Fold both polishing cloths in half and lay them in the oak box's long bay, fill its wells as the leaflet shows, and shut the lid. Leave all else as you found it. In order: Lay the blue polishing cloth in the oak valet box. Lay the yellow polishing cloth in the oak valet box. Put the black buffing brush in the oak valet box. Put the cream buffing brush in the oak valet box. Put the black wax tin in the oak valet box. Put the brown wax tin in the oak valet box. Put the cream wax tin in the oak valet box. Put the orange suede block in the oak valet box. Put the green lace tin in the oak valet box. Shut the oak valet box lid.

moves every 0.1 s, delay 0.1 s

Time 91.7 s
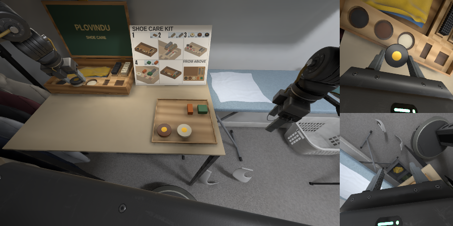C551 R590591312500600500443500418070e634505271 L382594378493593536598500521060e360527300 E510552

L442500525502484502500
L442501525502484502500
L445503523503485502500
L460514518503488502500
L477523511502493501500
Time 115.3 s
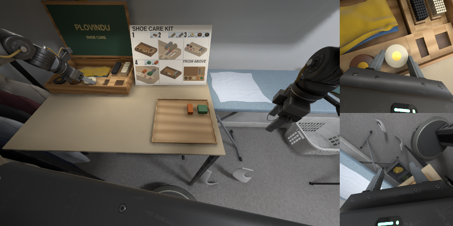C551 R590591312500600500443500418070e634505271 L390605391528585545585500447059e357539299 E510552

hold
hold
hold
hold
L503492499
L509478497500499500500
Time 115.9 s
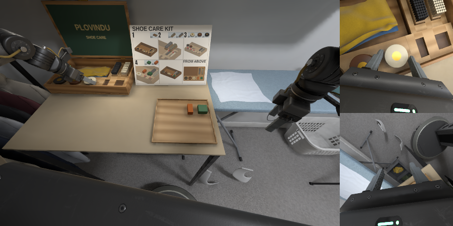C551 R590591312500600500443500418070e634505271 L390605391528585545585500447069e357539299 E510552

L523474492499497500497
L540483485497496501500
L552495481495495501500
L558500481495495501500e513488516
L558501480495494501496
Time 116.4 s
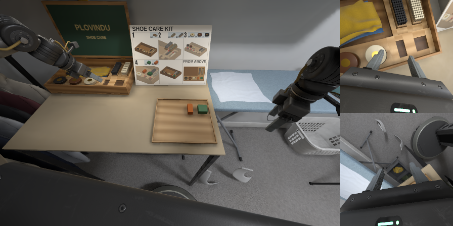C551 R590591312500600500443500418070e634505272 L406597385525587543588498452066e359535301 E510552

L558500480496494501500
L557500479496494500500
L557500479496494500500
L557500480496494500497e536482530
L558500480496494501500e542480532
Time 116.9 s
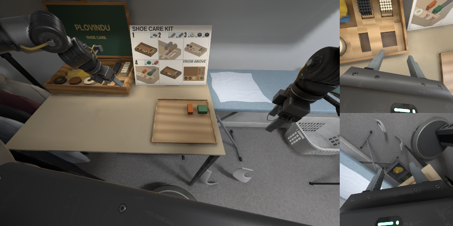C551 R590591312500600500443500418070e634505271 L435598375519590539592497462059e369529313 E510552

L558500480496494501500e548480532
L558499479496494501500e552482531
L557500479496494501496e556483528
L557500480496494501500e559484525
L558500479496494501500e565479520
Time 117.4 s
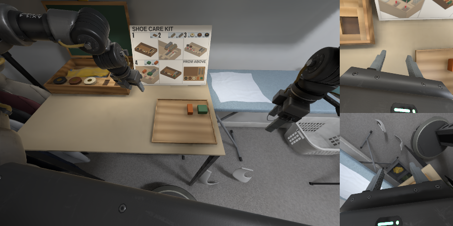C551 R590591312500600500443500418070e634505271 L463598364513593535596497472055e393520328 E510552

L557499480496494501500e567476514
L557499480497494501496e568480509
L557500479497494501500e568488507
L556500479497493501500e568488501
L557500479497493501500e570484494
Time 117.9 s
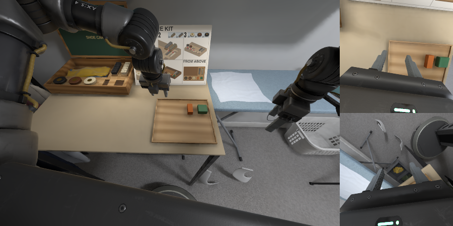C551 R590591312500600500443500418070e634505271 L491598354508595531598497483051e426511334 E510552

L557499480497494501497e568488490
L558499480497494502500
L554499480497494501500
L547500483498495501500e551501486
L533500488498496501500e536497486
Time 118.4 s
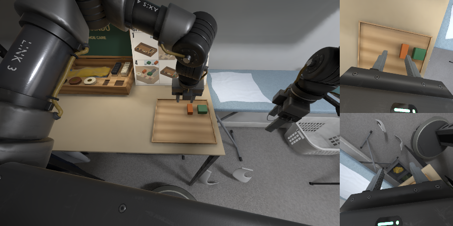C551 R590591312500600500443500418070e634505271 L519598344502596527600500494048e459507330 E510552

L517500494499498500500
hold
hold
hold
hold
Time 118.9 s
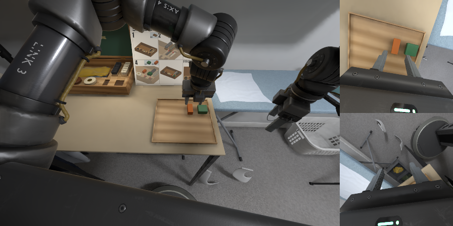C551 R590591312500600500443500418070e634505271 L525598342501597526600500497048e469506326 E510552

hold
L499510504
L498521510
L498530513
L499531512
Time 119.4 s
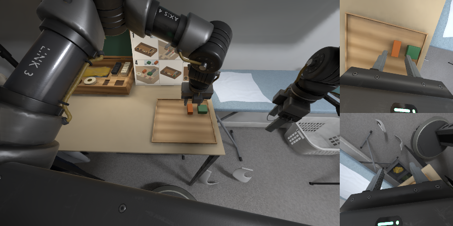C551 R590591312500600500443500418070e634505272 L525603345501597526600500497048e469509328 E510552

L499528507
L500521503
L500512500
hold
hold
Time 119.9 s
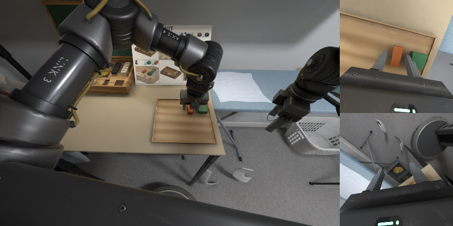C551 R590591312500600500443500418070e634505271 L525614347501597526600500497048e470518331 E510552

L500500500500500500466
hold
hold
hold
hold
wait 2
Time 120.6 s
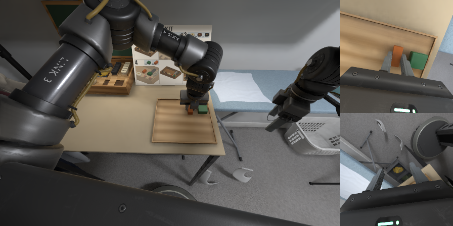C551 R590591312500600500443500418070e634505271 L525614347501597526600500497023e470518331 E510552

hold
L495482502
L489465504
L477455508e472466495
L465460512
L453473517
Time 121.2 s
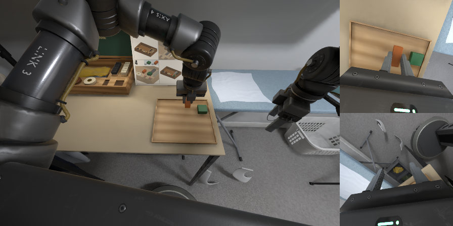C551 R590591312500600500443500418070e634505271 L519601349501597526600500496023e464510330 E510552

L447487520
L443494522
L442495522e447496502
L442496520e447496498
L443496520
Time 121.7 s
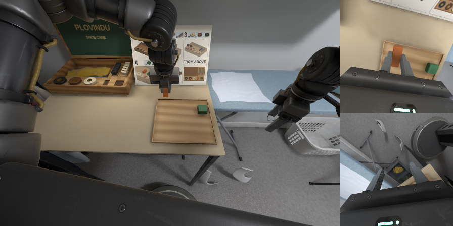C552 R590591311500600500443500418070e634505271 L493595359501597526600500496023e439505332 E510552

L443497520
L443497522
L443499522
L443499521
L443499520e458505488
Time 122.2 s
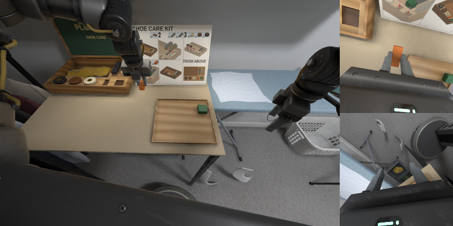C552 R590591312500600500443500418070e634505271 L464594370501597525600500496023e413506329 E510552

L443500520e461505486
L443501521e465507487
L443501521e467509487
L443501521e468514489
L443502521e470518490
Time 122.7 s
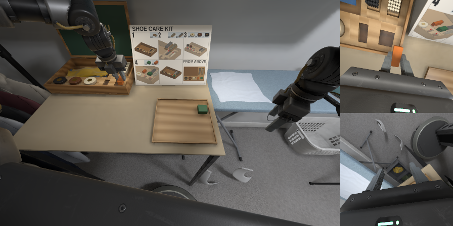C551 R590591312500600500443500418070e634505271 L436594380501597525600499496023e394509323 E510552

L444503521
L447505520
L461515514
L477524508e489523502
L491520503
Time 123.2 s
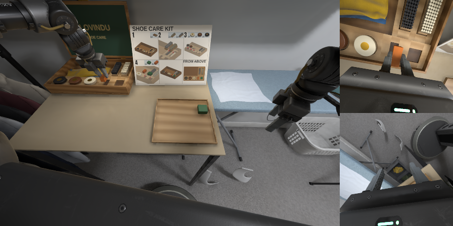C551 R590591312500600500443500418070e634505271 L412598389501597525600499496023e383517319 E510552

L497509501
hold
hold
hold
hold
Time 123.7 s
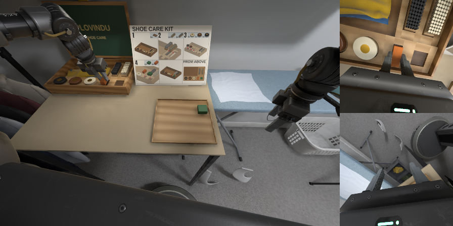C551 R590591312500600500443500418070e634505272 L411602390501597526600500497023e381522320 E510552

L501503501
L502505501
L502506500
L501506500
L500506500
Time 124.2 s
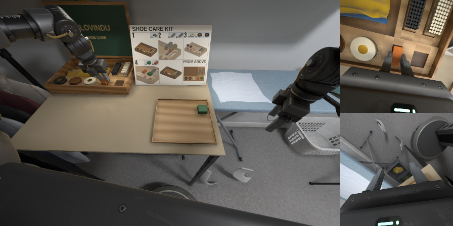C551 R590591312500600500443500418070e634505271 L411604390501597526600500497023e381523321 E510552

L499505500
L499503500
L500501499
hold
hold
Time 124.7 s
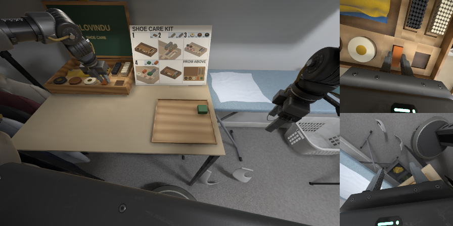C551 R590591312500600500443500418070e634505271 L411606390501597526600500497023e381524321 E510552

hold
L500500500500500500510
L500500500500500500509
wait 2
L502492499
L505477497
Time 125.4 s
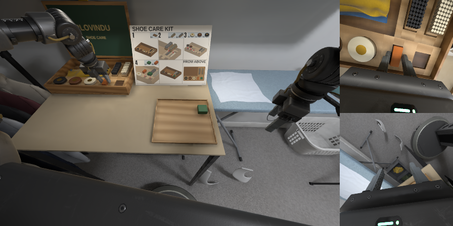C551 R590591312500600500443500418070e634505271 L411606390501597526600500497032e381524321 E510552

L518472492500500500503
L536482486
L550494482500500500506
L555499480e522491511
L556500480500500500503e526490513
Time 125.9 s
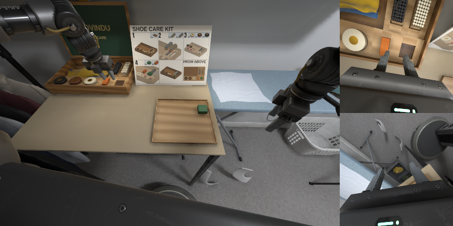C551 R590591312500600500443500418070e634505272 L423598385501597526600500497038e384519322 E510552

L555500479e530490514
L555500479500500500503
L555500479
L555500480499500500503
L556500480
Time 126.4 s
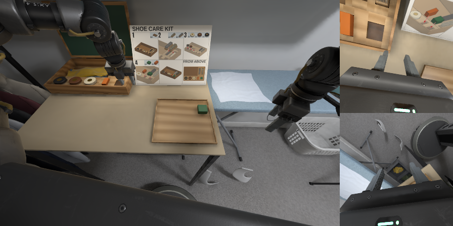C551 R590591312500600500443500418070e634505271 L450598375501596527600500497044e399515329 E510552

L555500480500500500503e545491511
L555500479e549483506
L555499479500500499503e552483503
L555499479e552489503
L555500480500500500503
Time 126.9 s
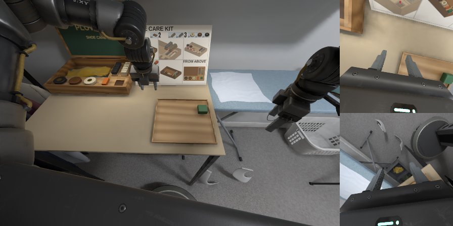C551 R590591312500600500443500418070e634505271 L478598365500596526600500497053e423509333 E510552

L555500480500500500500
L555500480500500500503
L555499480
L556499479500500499503
L555500479e555495485
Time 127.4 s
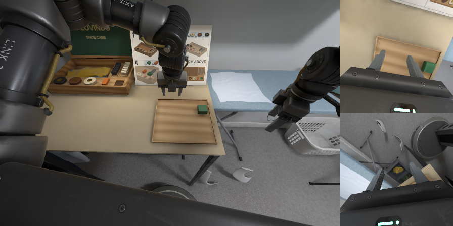C551 R590591312500600500443500418070e634505271 L505598355500597526600501497059e449508333 E510552

L554500480500499500503e555491479
L554499480e555495477
L552499481e549503480
L546500483e541506482
L532501488e529505486
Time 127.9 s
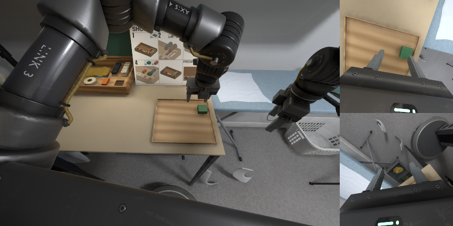C551 R590591312500600500443500418070e634505272 L532597345500597526600501499065e475507324 E510552

L516500494
L504499498500500499503
L499499500
hold
hold
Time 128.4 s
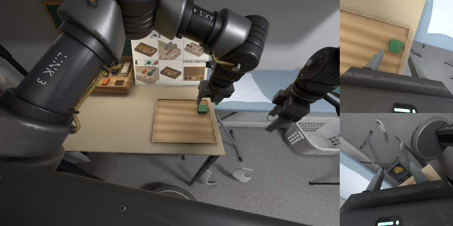C551 R590591312500600500443500418070e634505271 L540597341500597526600500499068e483508320 E510552

hold
L499511505500501500500
L498523510
L498531512
L499532511
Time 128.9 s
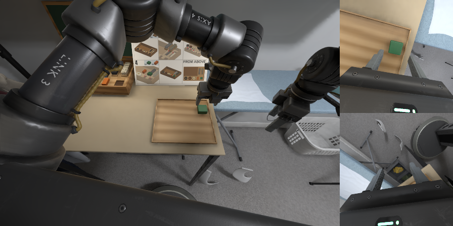C551 R590591312500600500443500418070e634505272 L540601343501597526600500498068e483511322 E510552

L499528507
L499522503500501500500
L499512501
hold
hold
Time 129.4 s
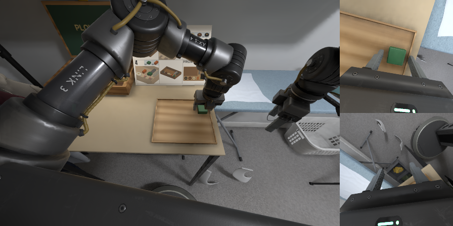C551 R590591312500600500443500418070e634505271 L540614346501597526600500497068e484520325 E510552

L500500500500500500467
hold
hold
hold
hold
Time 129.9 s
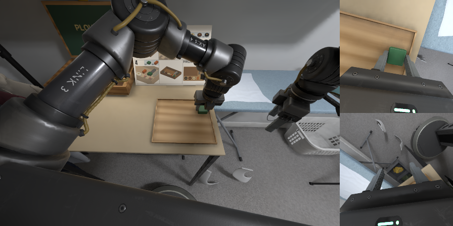C551 R590591312500600500443500418070e634505271 L540614347501597526600500497044e484520325 E510552

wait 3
L496482501
L490465503
L478455508
L466460512e465468503
L455473517e457475507
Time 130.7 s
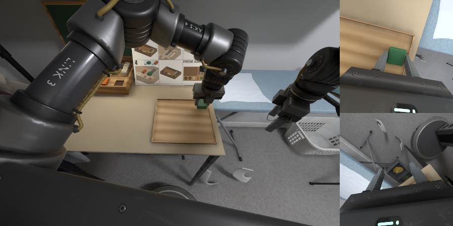C551 R590591312500600500443500418070e634505271 L536603348501597526600500497044e479512325 E510552

L448485520
L445494521
L445495521
L445496521
L445496521
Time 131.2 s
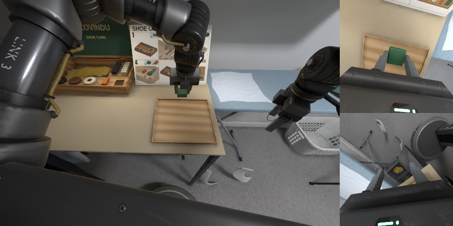C552 R590591311500600500443500418070e634505271 L512595357501597526600500497044e455504330 E510552

L445497521e451496502
L444497521e451496499
L444498521e452499498
L444499521e452502497
L445500521e455503495
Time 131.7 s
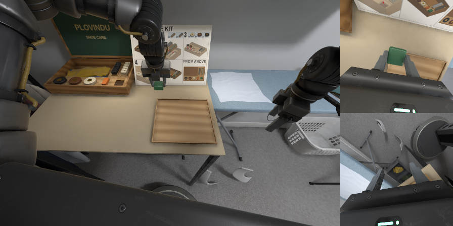C551 R590591312500600500443500418070e634505271 L484594368501597526600500497044e430503331 E510552

L445500521
L445501521
L445501521
L444502521e459515493
L445501521
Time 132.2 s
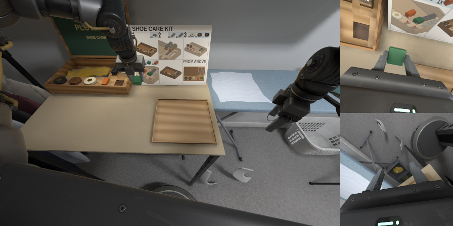C551 R590591312500600500443500418070e634505271 L457594379501597525600500497044e408506328 E510552

L445503520
L449506519e472515493
L463516514e477523498
L478524508
L491520504
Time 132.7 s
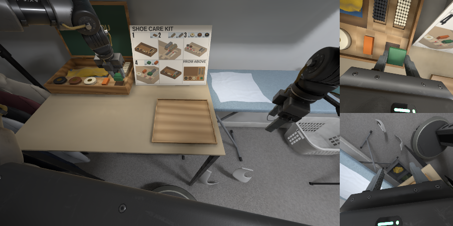C551 R590591312500600500443500418070e634505271 L432597388501597525600500497044e393515325 E510552

hold
L501500500
hold
hold
L501502500
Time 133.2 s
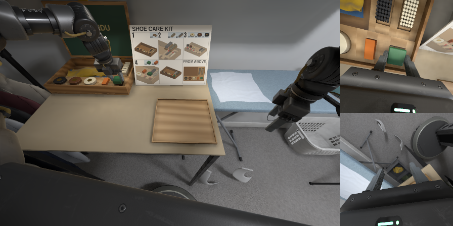C551 R590591312500600500443500418070e634505271 L430602389501597526600500497044e391519326 E510552

L501505501
L502506501
L501506500
L500505500
L500505500
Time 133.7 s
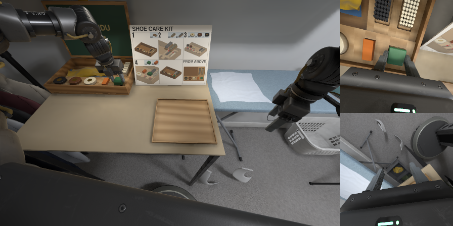C551 R590591312500600500443500418070e634505271 L430604390501597526600500497044e392520327 E510552

L500504500
hold
hold
hold
L500499499500500500510
L500499500500500500508
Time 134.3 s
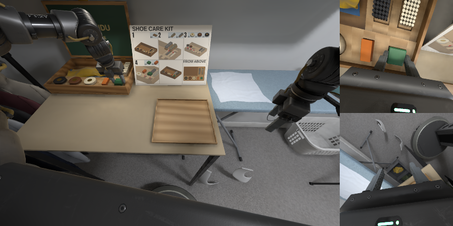C551 R590591312500600500443500418070e634505271 L430606390501597526600500497044e392521327 E510552

hold
L500500500
L499491499501499499500
L498475499502497498500
L498466499507491495500
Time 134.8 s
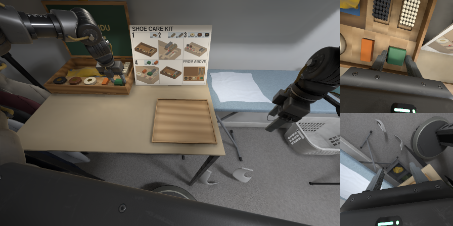C552 R590591311500600500443500418070e634505271 L430605389501597526600500497052e391520327 E510552

L498471500512481491500
L498479501515475486500
L497483503516473483500e470506480
L497483503516474481500e470508479
L498482502516475479500e471511479
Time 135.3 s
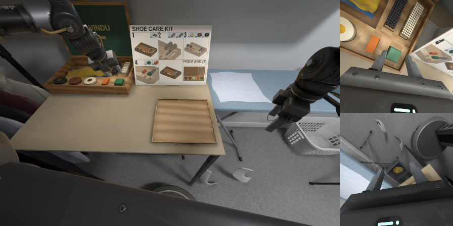C551 R590591312500600500443500418070e634505271 L429592390506589545595480526052e380519319 E510552

L498482501516476478500e473514480
L498482502516477476500e475514480
L497482503515478474500e477516481
L496482503514480474500
L495481504514481473500
